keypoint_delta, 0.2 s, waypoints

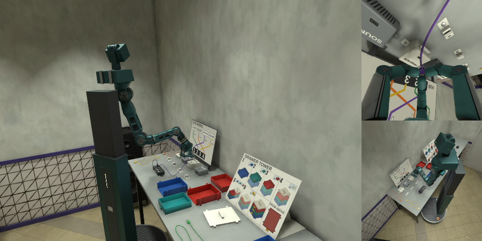R 18 713 1817, 14 88 45, -69 -24 68, 10, tips 0 -14 137, 13 8 137, -9 5 134. Base. Camera 825, -1 23 97, 100 6 0

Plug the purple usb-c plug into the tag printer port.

R510515491501495508517500496t500503498i497498498m500500500
